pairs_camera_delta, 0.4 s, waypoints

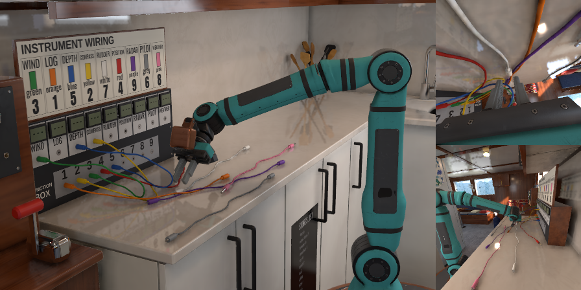R -109 98 1630, -37 80 -47, 87 11 -49, 23. Camera 541, -2 -97 -25

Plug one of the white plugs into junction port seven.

position x=-2 y=+24 z=-5 rotation rx=-0.1 ry=+1.1 rz=+0.2
